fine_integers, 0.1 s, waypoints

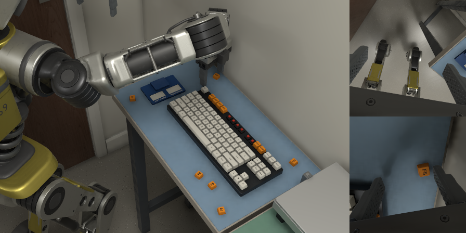R 482 -356 28, 0 0 -100, 98 -22 0, 72. L 403 -3 206, 0 0 -100, 0 -100 0, 110. Base. Camera -493 -780 1025, 58 33 -75, 50 -87 0
48182,-35558,2794,-24497,-19626,-61,7175,40347,-341,20590,-31412,-5,6,11000,0,0,0

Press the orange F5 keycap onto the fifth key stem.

48304,-35557,1946,-24575,-19484,-62,7175,40354,-300,20639,-31412,-5,7,11000,0,4,9
